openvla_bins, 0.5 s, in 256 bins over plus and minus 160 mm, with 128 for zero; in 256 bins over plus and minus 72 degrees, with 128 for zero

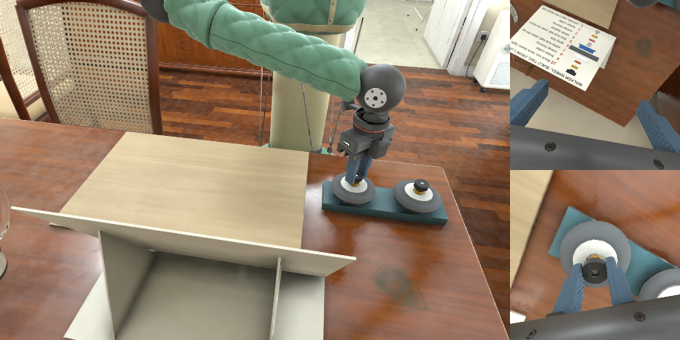R 225 11 765, -2 77 64, 84 -33 42, 27. L 234 -244 402, -36 86 36, 93 34 13, 110. Camera 578, 1 -77 -64

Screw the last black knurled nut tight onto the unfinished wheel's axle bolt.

128 128 128 126 206 192 47 128 128 128 128 128 128 255
